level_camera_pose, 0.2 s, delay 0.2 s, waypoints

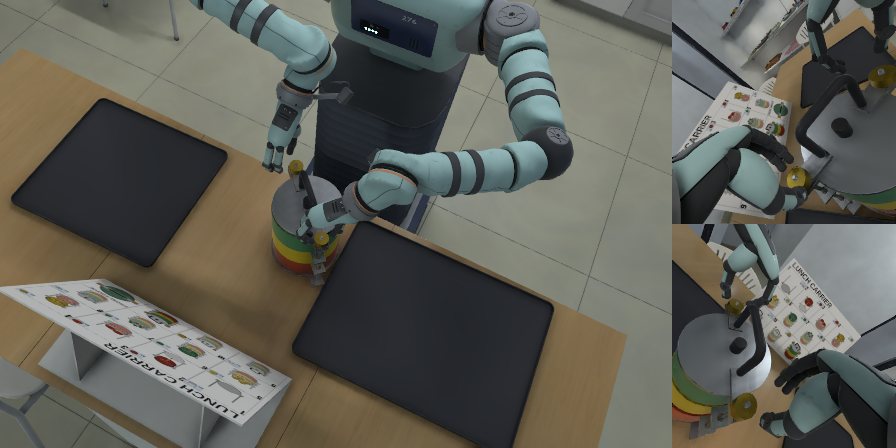R -23 918 656, 0 100 0, -51 0 -86, 32, tips 13 17 104, 20 61 106, 6 62 105. L 52 929 506, 0 100 0, 98 0 21, 28, tips 13 -19 104, 20 -60 105, 6 -60 105. Base. Camera 1125, 7 87 49, 100 -8 0
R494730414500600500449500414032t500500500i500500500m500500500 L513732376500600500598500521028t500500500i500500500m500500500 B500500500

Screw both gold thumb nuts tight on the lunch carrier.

Rt500499500 L513735376500600500598500521029t499501501i500501500m500501500
